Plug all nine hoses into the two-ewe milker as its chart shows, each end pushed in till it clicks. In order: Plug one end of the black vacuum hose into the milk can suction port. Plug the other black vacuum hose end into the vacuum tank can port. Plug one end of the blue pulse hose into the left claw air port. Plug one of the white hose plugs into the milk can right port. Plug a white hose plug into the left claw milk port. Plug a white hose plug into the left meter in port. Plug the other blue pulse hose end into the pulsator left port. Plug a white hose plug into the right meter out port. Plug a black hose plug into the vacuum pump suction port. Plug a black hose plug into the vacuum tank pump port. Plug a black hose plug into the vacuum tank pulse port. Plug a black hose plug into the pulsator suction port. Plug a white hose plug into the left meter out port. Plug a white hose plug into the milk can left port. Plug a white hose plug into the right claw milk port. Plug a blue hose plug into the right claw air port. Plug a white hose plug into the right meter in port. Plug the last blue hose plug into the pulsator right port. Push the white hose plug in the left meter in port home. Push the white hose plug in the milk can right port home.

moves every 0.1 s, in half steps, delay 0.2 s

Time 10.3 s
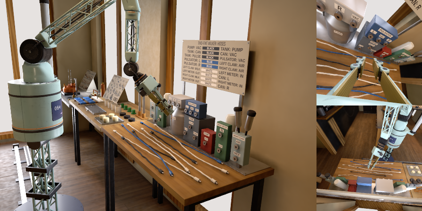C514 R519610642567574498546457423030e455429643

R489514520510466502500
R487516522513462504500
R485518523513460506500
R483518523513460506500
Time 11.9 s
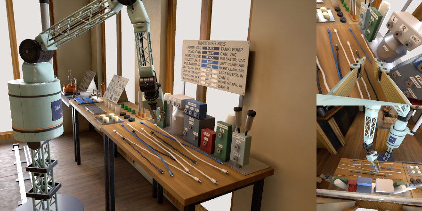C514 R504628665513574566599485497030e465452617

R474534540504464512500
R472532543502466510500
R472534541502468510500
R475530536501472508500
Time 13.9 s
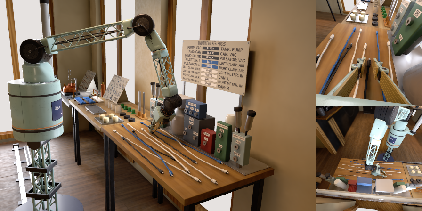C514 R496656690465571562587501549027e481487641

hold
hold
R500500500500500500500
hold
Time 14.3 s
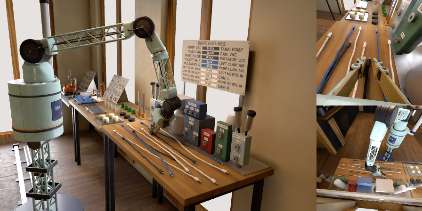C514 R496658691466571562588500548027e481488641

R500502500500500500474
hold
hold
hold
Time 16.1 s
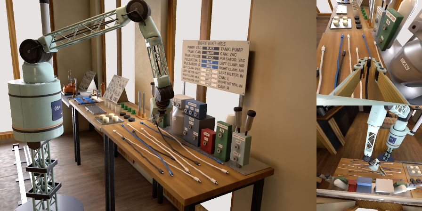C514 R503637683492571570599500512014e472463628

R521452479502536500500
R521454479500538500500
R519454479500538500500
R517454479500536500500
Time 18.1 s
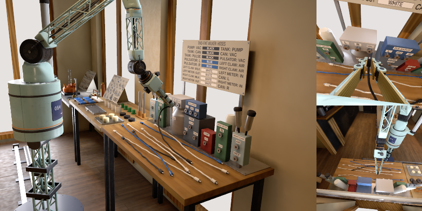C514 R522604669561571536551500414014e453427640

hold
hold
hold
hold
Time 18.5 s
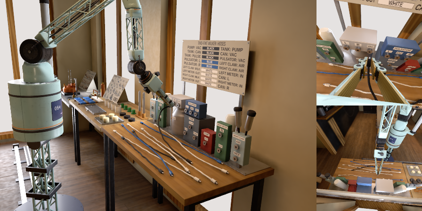C514 R522604669561571536551500414014e453427640

hold
R516498512500504500500
R528498524500506498500
R528502522
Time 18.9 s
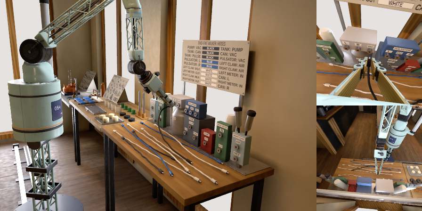C514 R523604670561570536550500414014e453427641

R518502511
R513502506
R513502508
R516500510
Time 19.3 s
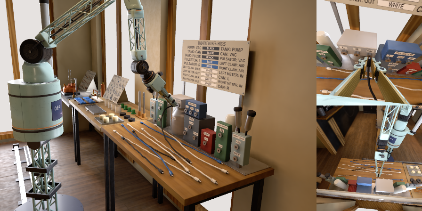C514 R528604673562570534549500413014e454428645

R524498514
R531498517
R535498519
hold
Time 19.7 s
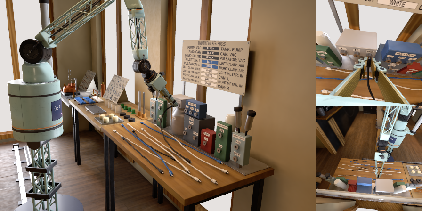C514 R530604674561572533548500413014e454428646

hold
R511494504
R504494499
R502494498
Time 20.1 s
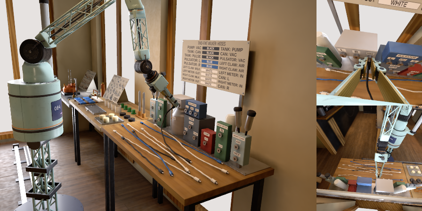C514 R531605675561572534549499413014e455429647

R502494500
R502496500
hold
hold
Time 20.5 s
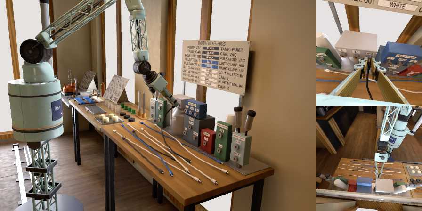C514 R531605675561571534549500413014e454429646

hold
hold
hold
R500500500
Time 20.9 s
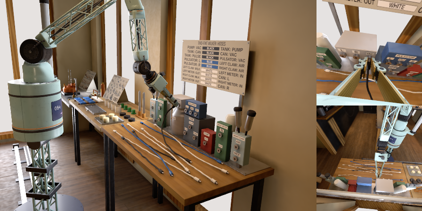C514 R531604675562570534549500413014e455429646

R497500505
R495500509
hold
hold
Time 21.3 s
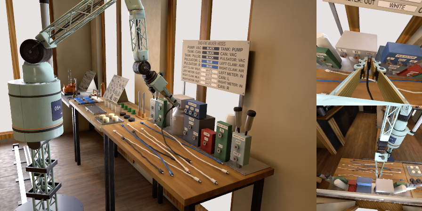C514 R530604675562571534549499413014e454429647

hold
hold
hold
R501500496
R505500493
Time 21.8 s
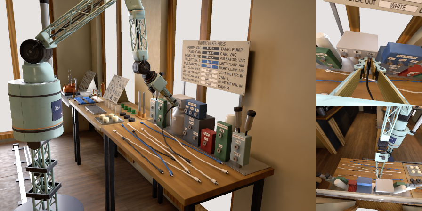C514 R530604676562570534549499413014e455429647

hold
R502500498
hold
hold
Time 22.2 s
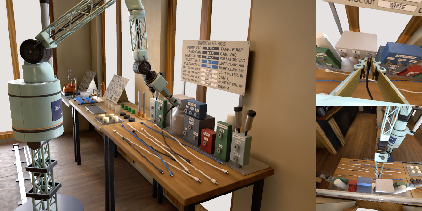C514 R531604675562570534549499413014e455429646

R489500494
R476500488
R469498481
R470498478500498502500
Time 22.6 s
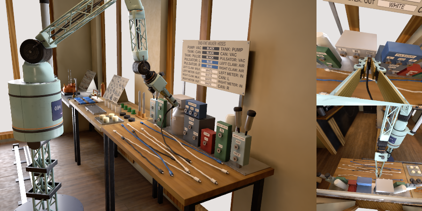C514 R528604673562570534549499413014e454429645

R475500482500496502500
R482500487500496502500
R493500491
R497500496
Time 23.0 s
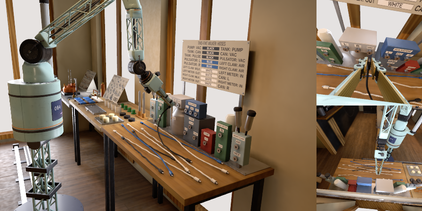C514 R523604669562570535550499413014e453428641

hold
hold
hold
R480492489500498500500
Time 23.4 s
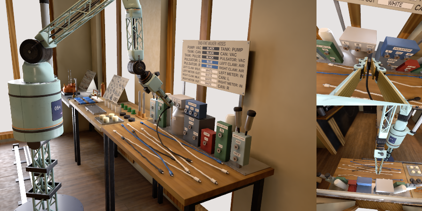C514 R522604669561571535550500414014e453427640

R462488479500494500500
R466500487500482500500
R482520501500468502500
R491530505503462504500
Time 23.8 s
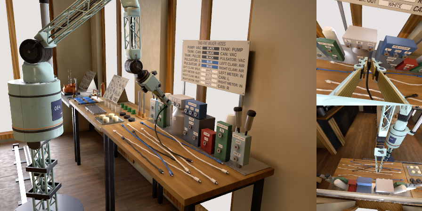C514 R516603666560571538555498417014e452426635

R488526504503460504500
R489528506502460502500
R491530507500462502500
R489530506500462500500
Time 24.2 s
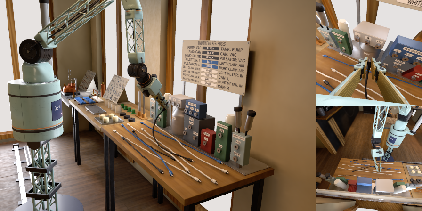C514 R514609668546571553576499436014e455432626

R489530506502462500500
R489532506502462502500
R489532506500462502500
R489532508500464500500
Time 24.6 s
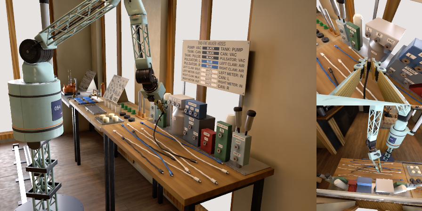C514 R512615669529571564592500460014e460441621

R489534508500464500500
R487536508500464500500
R489534508500464500500
R487536508500464500500
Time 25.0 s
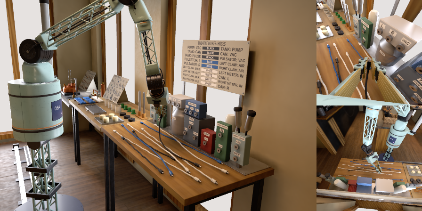C514 R509623671509571570599500487014e465451619

R487538510498464500500
R488542512498464500500
R485544510500464500500
R485544510500468500500
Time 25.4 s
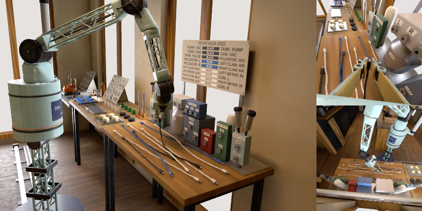C514 R506631673489571570599500516014e471462622

R484546513500472500500
R485546521498480498500
R488544526498490498500
R488536528
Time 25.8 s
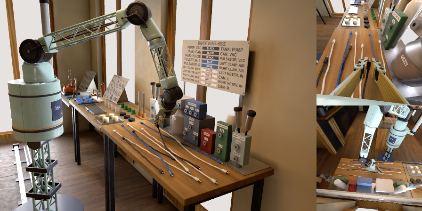C514 R503641676474571566593501536014e476474627

R490532524500500498500
R489530522
R490530524
R490530524
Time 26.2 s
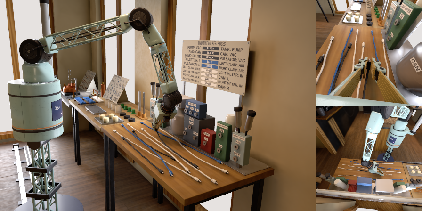C514 R500649682473571565592500538014e479480632

R491528524
R493526521
R493522517500500500510
R495512509
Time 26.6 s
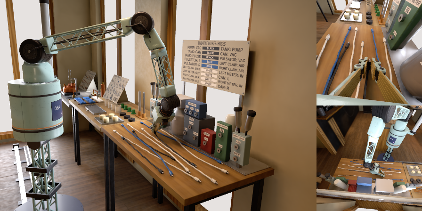C514 R499655687473571565592500538014e480484636

hold
hold
R500502500
R503506491
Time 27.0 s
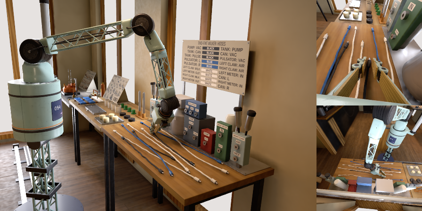C514 R498657688473571565592500538024e481486636

R507512483
hold
R501504496
hold
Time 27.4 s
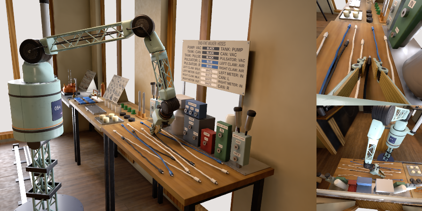C514 R499659686473571565592500538024e481488634

R500500500500500500476
hold
hold
hold
